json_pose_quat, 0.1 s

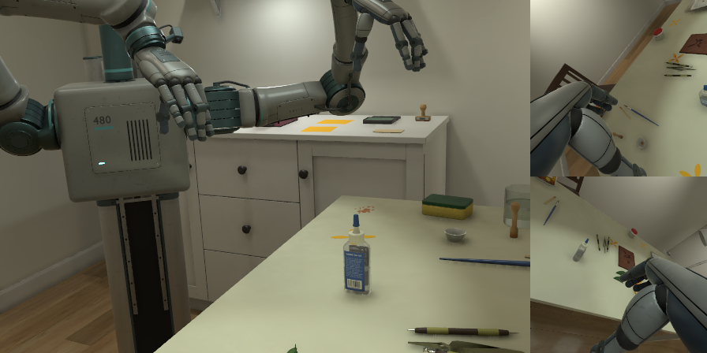R 416 120 265, 0 0 -100, 83 56 0, 93, tips 15 -10 122, 21 103 119, 4 105 123, -13 105 119, -28 101 98. L 356 482 339, 0 0 -100, -83 -56 0, 93, tips 15 10 122, 21 -103 119, 4 -105 123, -13 -106 119, -28 -102 98. Camera 1310 95 400, -96 16 -24, 18 98 -6
{"right": {"position": [0.416, 0.120, 0.265], "rotation": [0.000, -0.470, -0.883, 0.000], "gripper": 0.093, "thumb": [0.015, -0.010, 0.122], "index": [0.021, 0.103, 0.119], "middle": [0.004, 0.105, 0.123], "ring": [-0.013, 0.105, 0.119], "little": [-0.028, 0.101, 0.098]}, "left": {"position": [0.356, 0.482, 0.339], "rotation": [0.001, -0.883, 0.470, 0.000], "gripper": 0.093, "thumb": [0.015, 0.010, 0.122], "index": [0.021, -0.103, 0.119], "middle": [0.004, -0.105, 0.123], "ring": [-0.013, -0.106, 0.119], "little": [-0.028, -0.102, 0.098]}}

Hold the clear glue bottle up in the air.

{"right": {"middle": [0.004, 0.104, 0.123]}}
